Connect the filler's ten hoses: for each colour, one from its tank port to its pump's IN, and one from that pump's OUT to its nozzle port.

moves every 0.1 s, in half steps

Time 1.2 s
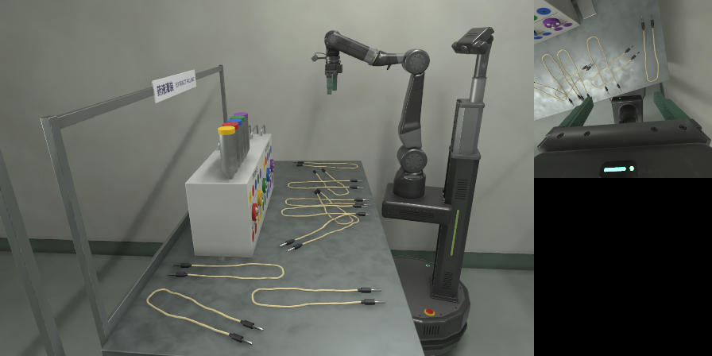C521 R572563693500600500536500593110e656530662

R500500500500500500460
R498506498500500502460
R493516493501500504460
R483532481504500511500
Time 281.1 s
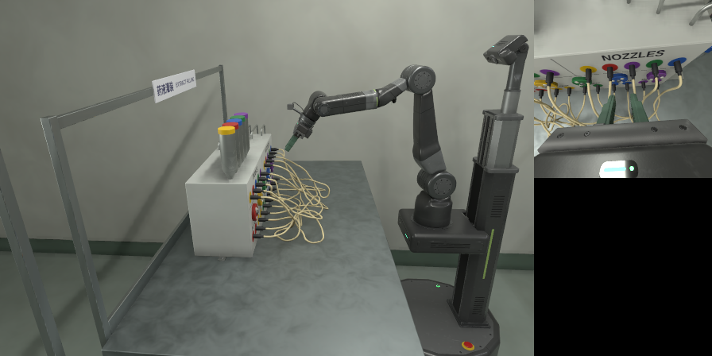C521 R515609621443582507513500599026e637541602

R514496531
R508498513
hold
hold
hold
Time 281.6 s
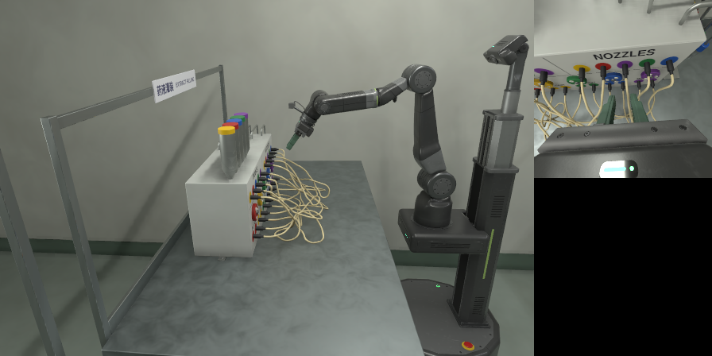C521 R516608624443582507513500599026e638541603

R512496499500500500534
R528492497
R552486494
R571484490
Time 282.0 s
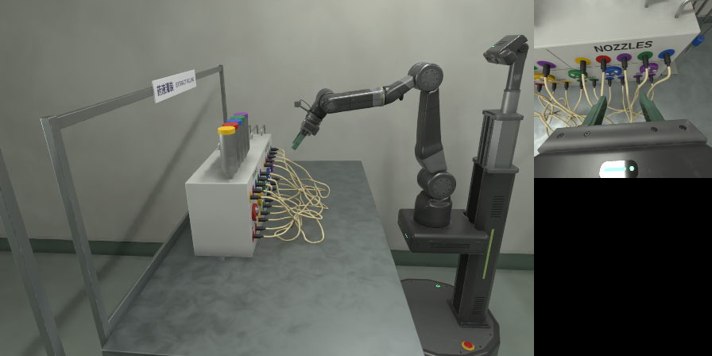C521 R524607623443582507513500599060e644540603

R591480487
R599478486
R595478487
R579482491
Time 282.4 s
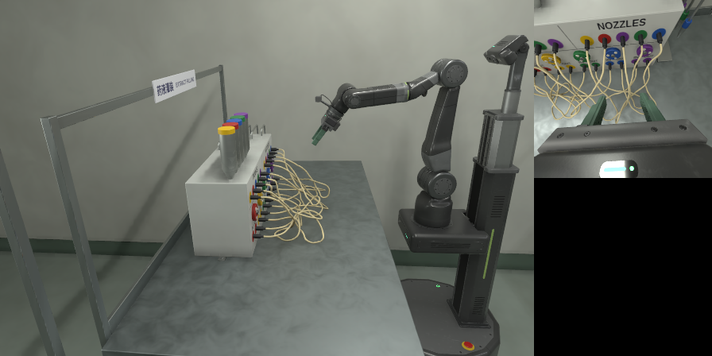C521 R542603620443582508513500599060e665537603

R556488493
R534494496
R514498498
hold
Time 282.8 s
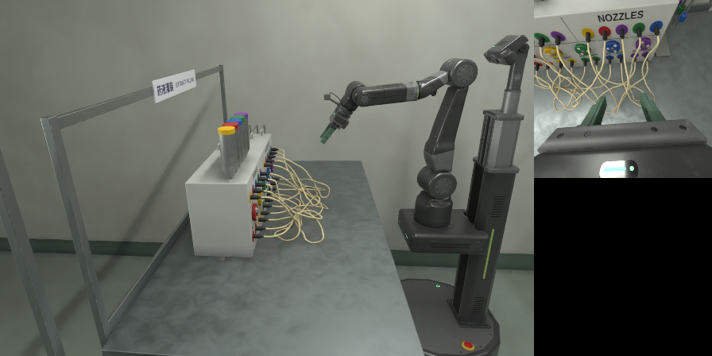C521 R551601619443582507513500599060e674537604

hold
hold
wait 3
R500500498
hold
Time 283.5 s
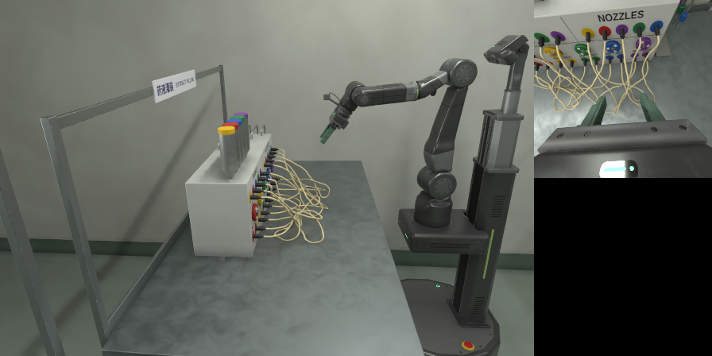C521 R550601619443582507513500599060e674537604

hold
hold
hold
hold
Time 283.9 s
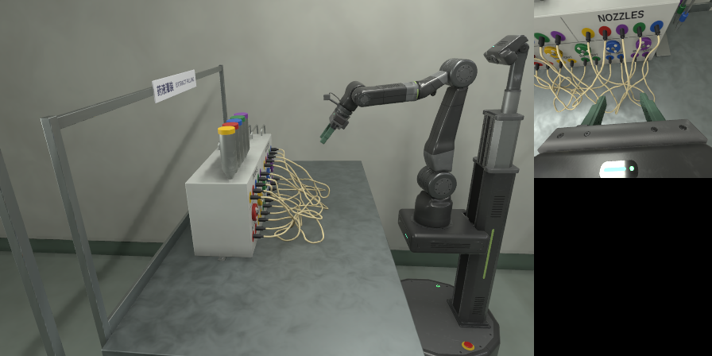C521 R550601619443582507513500599060e674537604

hold
hold
hold
hold
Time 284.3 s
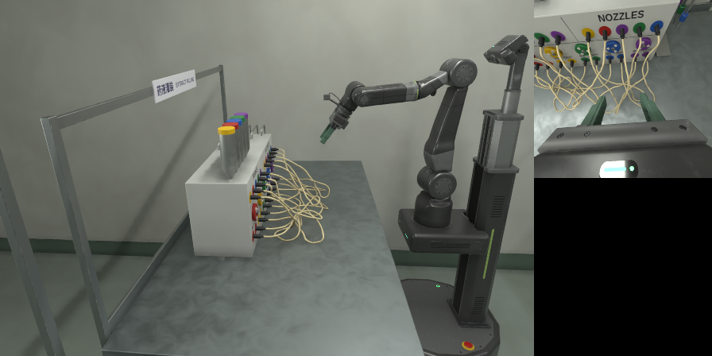C521 R550601619443582507513500599060e674537604

done
